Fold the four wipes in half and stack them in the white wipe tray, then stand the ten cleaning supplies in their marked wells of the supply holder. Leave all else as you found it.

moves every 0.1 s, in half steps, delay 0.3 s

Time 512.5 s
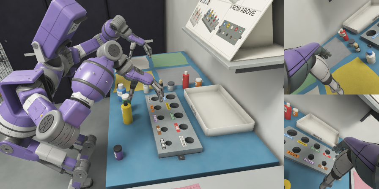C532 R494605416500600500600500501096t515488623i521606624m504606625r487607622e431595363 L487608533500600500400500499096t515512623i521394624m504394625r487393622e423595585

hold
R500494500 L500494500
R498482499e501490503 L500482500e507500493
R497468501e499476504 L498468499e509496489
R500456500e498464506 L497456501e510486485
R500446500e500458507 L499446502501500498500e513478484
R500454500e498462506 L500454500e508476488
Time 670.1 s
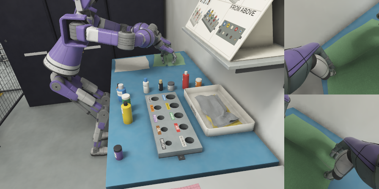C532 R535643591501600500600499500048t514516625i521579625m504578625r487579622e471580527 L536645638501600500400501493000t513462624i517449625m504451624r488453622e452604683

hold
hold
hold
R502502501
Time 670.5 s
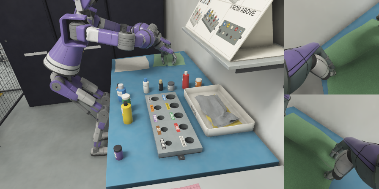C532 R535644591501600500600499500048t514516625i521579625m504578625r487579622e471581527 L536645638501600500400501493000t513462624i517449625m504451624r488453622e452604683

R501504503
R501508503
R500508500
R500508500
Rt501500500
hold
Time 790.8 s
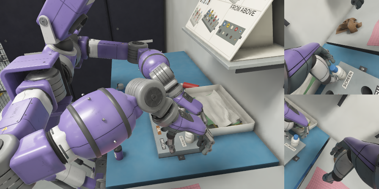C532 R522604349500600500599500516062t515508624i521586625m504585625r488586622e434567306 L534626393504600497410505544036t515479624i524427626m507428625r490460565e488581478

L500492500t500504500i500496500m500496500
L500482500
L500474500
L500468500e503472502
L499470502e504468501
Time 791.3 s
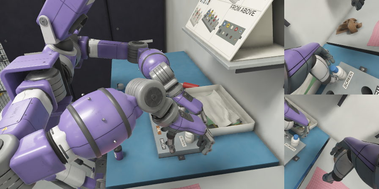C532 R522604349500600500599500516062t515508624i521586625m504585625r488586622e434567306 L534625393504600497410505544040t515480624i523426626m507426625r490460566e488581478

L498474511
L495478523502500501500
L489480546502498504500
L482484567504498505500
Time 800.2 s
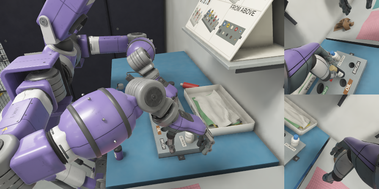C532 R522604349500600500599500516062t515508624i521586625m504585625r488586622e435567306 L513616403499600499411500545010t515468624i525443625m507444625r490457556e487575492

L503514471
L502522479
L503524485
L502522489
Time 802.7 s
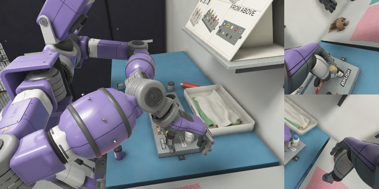C532 R522604349500600500599500516062t515508624i521586625m504585625r488586622e434567306 L514629390506600503411504545011t515469625i524442626m507444625r490457556e488580476

L500510500
L500510500
L500510500
L500510500
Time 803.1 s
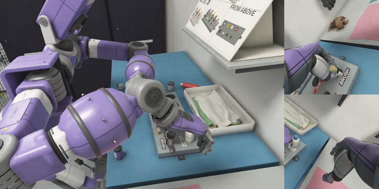C532 R522604349500600500599500516062t515508624i521586625m504585625r488586622e434567306 L514632390506600503411504545011t515469625i524442626m507444625r490457556e487582476

L500500500t502487496m499504498
hold
hold
hold
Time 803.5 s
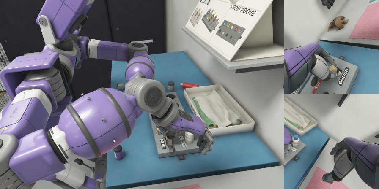C532 R522604349500600500599500516062t515508624i521586625m504585625r488586622e434567306 L514633390506600503411504545011t515469625i523443626m507444625r490457556e487583476

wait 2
Lt501493498i499505498m500502499
Lt500499500i500501500m500500501
Lt500501500i500499500m500499500
Lt500502500i500498500m500498500
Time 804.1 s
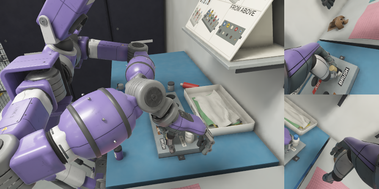C532 R522604349500600500599500516062t515508624i521586625m504585625r488586622e434567306 L514633390506600503411504545011t515469624i523442626m506444625r490457556e487583476

Lt500502500i500498500m500497500
Lt500503500i500497500m500496500
Lt501507500i500490500m500489500r500501504
Lt501506500r500501505
Lt500503500r500501506
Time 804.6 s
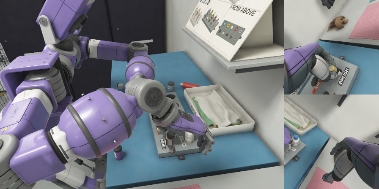C532 R522604349500600500599500516062t515508624i521586625m504585625r488586622e434567306 L514633390506600503411504545016t514471625i524440626m506442625r490457556e487583476

Lr500501506
Lt500499500r500501505
Lr500501504
Lr500501502
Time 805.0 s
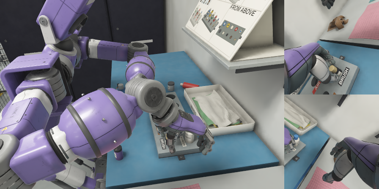C532 R522604349500600500599500516062t515508624i521586625m504585625r488586622e434567306 L514633390506600503411504545031t515477625i524431626m506431625r490458561e487583476

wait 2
L500496500t500505500i500495500m500494500
L500490500t500510500i500490500m500489500
L500482500t500513500i500487500m500486500
L499476502
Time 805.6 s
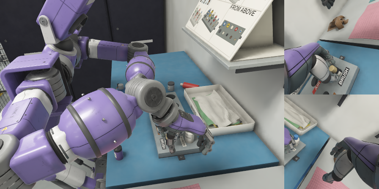C532 R522604349500600500599500516062t515508624i521586625m504585625r488586622e434567306 L514633390506600503411504545030t515476625i524430626m506431625r490460566e487583476

L499472502
L501468503
L500468514499498502500
L500468533497498505500
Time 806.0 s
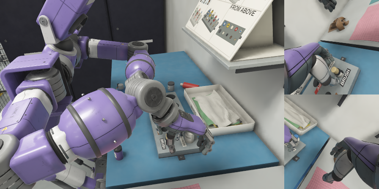C532 R522604349500600500599500516062t515508624i521586625m504585625r488586622e434567306 L514629390506600503411504545055t515487625i524418626m506418625r490460566e488581476

L500474558497496508500e501486560
L500478577496496509500e496486574
L501486582497496508500
L501494582498496503500
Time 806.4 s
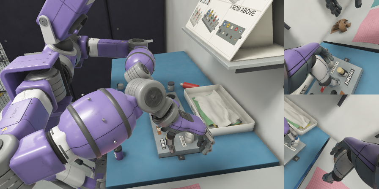C532 R522604349500600500599500516062t515508624i521586625m504585625r488586622e434567306 L514622394504600502410503544058t515489625i524417626m506416625r490460566e488578480

L502500580500494500500
L504500577502494501500
L507502579502494501500e476496573
L508502582500494500500e471494572
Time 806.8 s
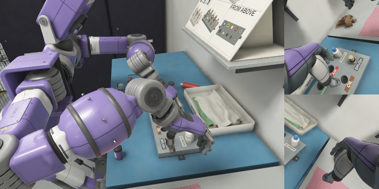C532 R522604349500600500599500516062t515508624i521586625m504585625r488586622e434567306 L513619410500600499409500541058t515489625i524417626m506416625r490460566e486577497

L508502582500494500500e467494572
L509502580502494501500e465500563
L511502582502494501500e461500563
L514502581500494500500e459498559
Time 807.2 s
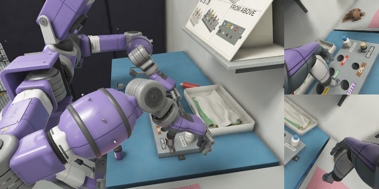C532 R522604349500600500599500516062t515508624i521586625m504585625r488586622e434567306 L515619425500600500407500538058t515489625i524417626m506416625r490460566e481577512

L514502581500494500500e456498559
L514504581500494500500e454498556
L514504581500494500500
L515502579
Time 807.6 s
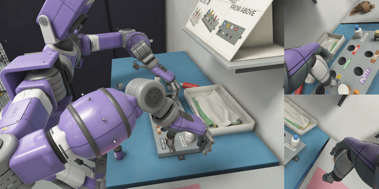C532 R522604349500600500599500516062t515508624i521586625m504585625r487586622e434567306 L517620445500600500406500533058t515489625i524417626m506416625r490460566e472577526

L516504580502496501500
L516504580502496501500
L517506576
L517506579500498500500
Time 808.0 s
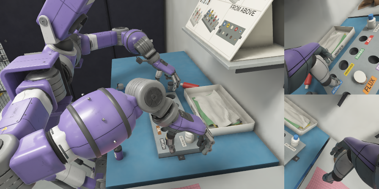C532 R522604349500600500599500516062t515508624i521586625m504585625r488586622e434567306 L520621462500600500404500530058t515489625i524417626m506416625r490460566e462576538

L519510580e457492529
L520514583
L522522579
L521532574
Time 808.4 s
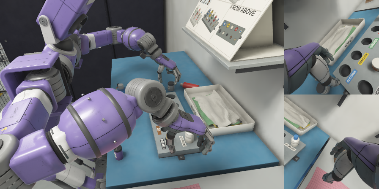C532 R522604349500600500599500516062t515508624i521586625m504585625r488586622e434567306 L523622479500600500404500528058t515489625i524417626m506416625r490460566e452576545

L517536557
L511536538
L507534519
L503534507
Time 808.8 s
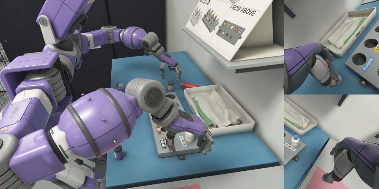C532 R522604349500600500599500516062t515508624i521586625m504585625r488586622e434567306 L528626496500600500404500527058t515489625i524417626m506416625r490460566e445576549

L500530500
L500526500
L500518500
L500512500
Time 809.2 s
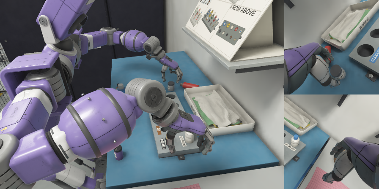C532 R522604349500600500599500516062t515508624i521586625m504585625r488586622e434567306 L529634501500600500404500527058t515489625i524417626m506416625r490460566e444579549

L500506500
hold
hold
L503502499t500496500i500502500m500503500
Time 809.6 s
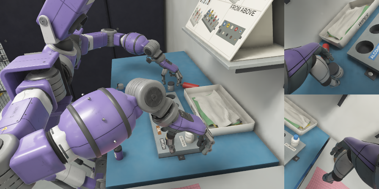C532 R522604349500600500599500516062t515508624i521586625m504585625r488586622e434567306 L529638501500600500404500527058t515489625i524417626m506416625r490460566e444580549

L504504501t500494500i500504500m500505500
hold
Lt500496500i500505500m500505500
Lt500496500i500505500m500505500
Li500505500m501505500
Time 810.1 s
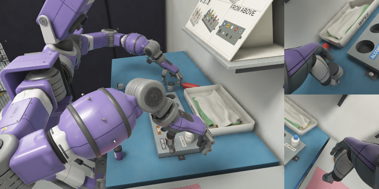C532 R522604349500600500599500516062t515508624i521586625m504585625r487586622e434567306 L530639501500600500404500527053t515487625i524418626m506419625r490460566e444581549

Lt500496500i500506500m501505500
Lt500496500i500506500m500505500
Lt500496500i500506500m500505500
Lt500495500i500507500m500505500
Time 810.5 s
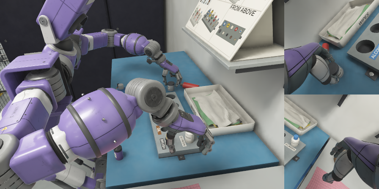C532 R522604349500600500599500516062t515508624i521586625m504585625r488586622e434567306 L530639501500600500404500527044t515482625i524423626m506424625r490460566e444581549

Lt500500499i500502499m500505500
Lm500505500
Lt500494499i500504499m500501500
Lt501487498i499506499m500501499r500500498
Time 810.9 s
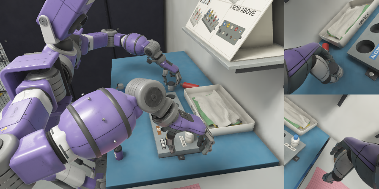C532 R522604349500600500599500516062t515508624i521586625m504585625r488586622e434567306 L530639501500600500404500527034t515479625i524429626m506430625r490460566e444581549

Lt501486498i499507499m500501498r500500497
Lt501488498m500503498
Lr500500497
L500496500i499508498m500504499r500500497
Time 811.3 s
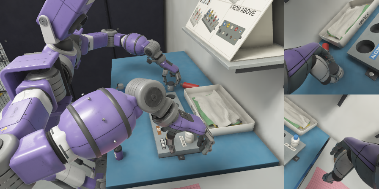C532 R522604349500600500599500516062t515508624i521586625m504585625r488586622e434567306 L530639501500600500404500527032t515479624i524431626m506432626r490460566e444581549

L500490500
L500480500t502488498r500500497
L498472499
L494466494499500497500r500499497e498484503
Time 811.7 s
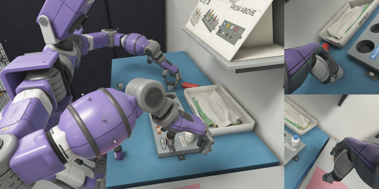C532 R522604349500600500599500516062t515508624i521586625m504585625r488586622e434567306 L530639501500600500404500527032t514478624i524431626m507432625r490460562e444581549

L487462484501500496500e494482506
L476464472500500493500t502487498r500499498
L466468461500500493500m499504499r500499499
L464478460t502486497i499509498r500499499
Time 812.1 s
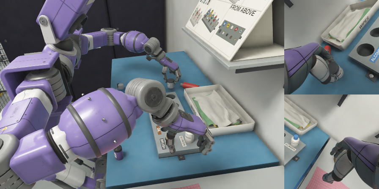C532 R522604349500600500599500516062t515508624i521586625m504585625r488586622e434567306 L530634501500600500404500527032t515478624i524431625m507432625r490460559e443579549

L465486458499500497500m500505498r500499499
L464494457r500499499
L463496454i499510498
L464496452
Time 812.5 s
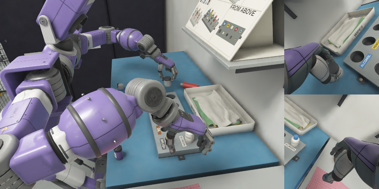C532 R522604349500600500599500516062t515508624i521586625m504585625r488586622e434567306 L523627493505600500404505527031t515478625i524431626m506432625r490458557e441577551

L464498452
L463498454
L465500455e517502492
L467500459e518502491
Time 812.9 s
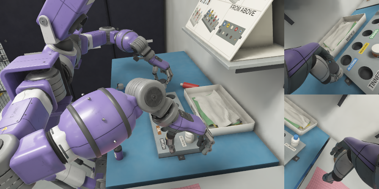C532 R522604349500600500599500516062t515508624i521586625m504585625r488586622e434567306 L517625485506600500404506527031t515478624i524431626m507432625r490457556e442578550

L473502465e518502491
L481512475
L486520481
L491518489
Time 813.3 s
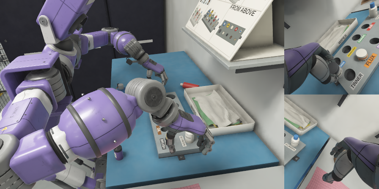C532 R522604349500600500599500516062t515508624i521586625m504585625r488586622e434567306 L509625475506600500404506527031t515478624i524431626m507433625r490457556e446579548

L494514494
hold
hold
L500500500
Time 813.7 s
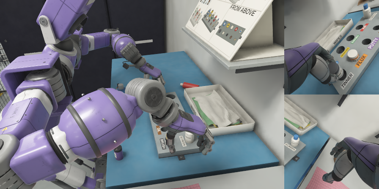C532 R522604349500600500599500516062t515508624i521586625m504585625r488586622e435567306 L505628470506600500404506527031t515478624i524431626m507433625r490457556e448581547

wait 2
L501504503498500503500
L501508503495500504500m500504499
L501510503
L502510501497500501500
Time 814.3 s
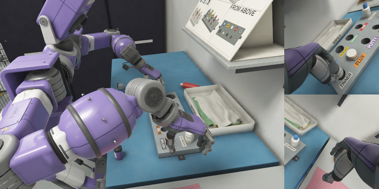C532 R522604349500600500599500516062t515508624i521586625m504585625r488586622e435567306 L505629470506600500404506527031t515478624i524431626m507433625r490457556e448581547

L502510501
L500510500
L498510499
L500510500
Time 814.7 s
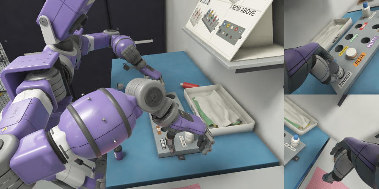C532 R522604349500600500599500516062t515508624i521586625m504585625r487586622e434567306 L505631470504600497404504527031t515478624i524431626m507432625r490457556e447582547

L500510500
L500510500
L500510500
L500510500t503486497i498511497
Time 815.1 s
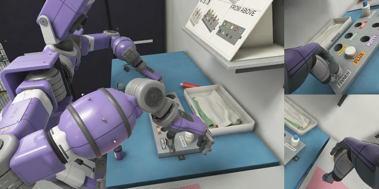C532 R522604349500600500599500516062t515508624i521586625m504585625r488586622e434567306 L505633470504600497404504527031t515478624i524431626m507432625r490457556e447583547

L500510500
L500510500
L500510500
L500510500
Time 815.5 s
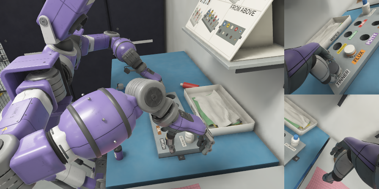C532 R522604349500600500599500516062t515508624i521586625m504585625r488586622e434567306 L505636470504600497404504527031t515478624i524431626m507432625r490457556e446584547

L500510500
L500510500
L500498500
hold
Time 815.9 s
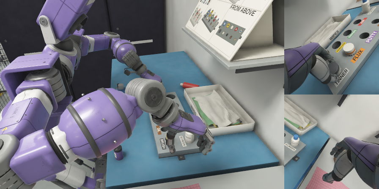C532 R522604349500600500599500516062t515508624i521586625m504585625r488586622e435567306 L505638470504600497404505527031t516478625i524431626m507433625r490457556e446585547

hold
hold
hold
L500500500
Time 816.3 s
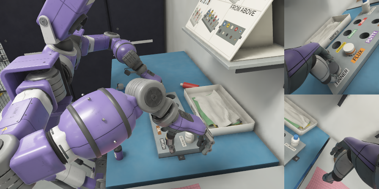C532 R522604349500600500599500516062t515508624i521586625m504585625r488586622e435567306 L505638470504600497404504527031t516478624i524431626m507433625r490457556e446585547

Lt501492499i499506499m500502500
Lt500499500i500501500m500501500
Lt500501500i500499500m500499500
Lt500501500i500498500m500498500
Lt500502500i500498500m500497500
Lt500502500i500498500m500497500
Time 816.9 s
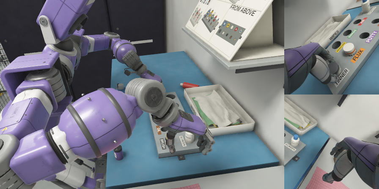C532 R522604349500600500599500516062t515508624i521586625m504585625r488586622e435567306 L505638470504600497404505527033t516479625i524431626m507432625r490457556e446585547

Lt500507500i500492500m500491500r500501503
Li500491500m500490500r500501505
Lr500501506
Lr500501506
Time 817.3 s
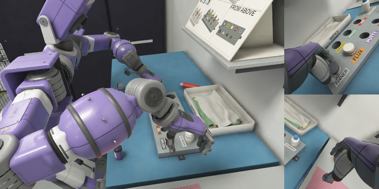C532 R522604349500600500599500516062t515508624i521586625m504585625r488586622e435567306 L505638470504600497404504527038t516481625i524428626m507429625r490457556e446585547

Lr500501505
Lr500501504
hold
hold
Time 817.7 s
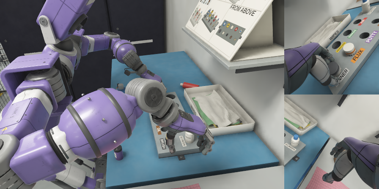C532 R522604349500600500599500516062t515508624i521586625m504585625r488586622e435567306 L505638470504600497404504527052t516487625i524420626m507420625r490459563e446585547

L500498500t499504500i499496500m500496500
L500494500
L500488500
L500482500t500501500
L500476500499500502500
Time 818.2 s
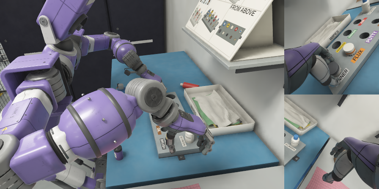C532 R522604349500600500599500516062t515508624i521586625m504585625r488586622e435567306 L505638470504600497404504527056t515489625i524418626m507418625r490460566e446585547

L499474502
L499474502
L502476501501502498500
L506480502502508497500
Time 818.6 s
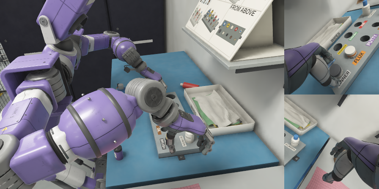C532 R522604349500600500599500516062t515508624i521586625m504585625r488586622e435567306 L505633470503600497404504527060t515491625i523416626m507416625r490460566e446584547

L510482507503512492500
L517486511504518491500
L521486516506524487500
L524488518506530484500
